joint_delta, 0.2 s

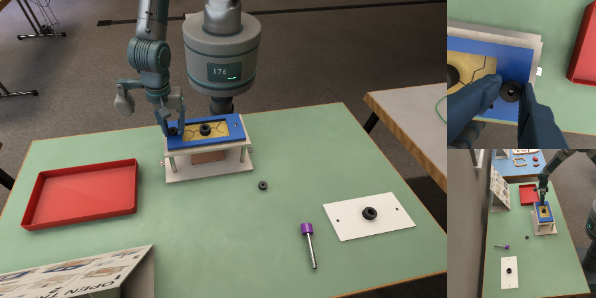R joints 22 42 104 0 34 159, 540 -204 156, 0 0 -100, -2 -100 0, 29. Torso joints 251. Base. Camera 1069 -74 695, -64 5 -77, 7 100 1

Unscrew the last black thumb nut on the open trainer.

R495504493499499216471 B500500500
